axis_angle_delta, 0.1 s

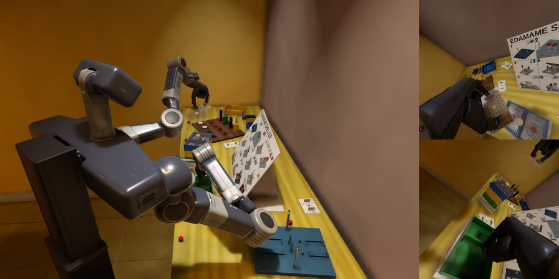R 410 -2 102, 3 3 -100, 74 67 5, 0, tips 15 37 125, 17 52 126, 6 45 64, -10 42 58, -22 41 52. L 662 229 322, -1 0 -100, -99 15 1, 34, tips 15 -13 124, 15 -79 125, 6 -45 62, -10 -43 56, -22 -42 51. Base. Camera -275 -671 795, 66 59 -46, 66 -75 -2

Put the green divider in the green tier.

right position: 0.1 0.1 -0.1; rotation: 0.15 -0.29 -0.95 1.1; thumb: 0.1 1.0 -0.3; index: 0.1 -0.4 -0.2; middle: 0.0 0.0 0.0; ring: 0.0 0.0 0.0; little: 0.0 0.0 0.0
left position: 0.0 0.0 0.0; rotation: 1.00 -0.01 -0.07 0.1; gripper: 1.8; thumb: 0.1 -1.2 -0.1; index: 0.1 1.3 -0.1; middle: 0.0 0.1 0.0; ring: 0.0 0.0 0.0; little: 0.0 0.0 0.0
base: 0.0 0.0 0.0
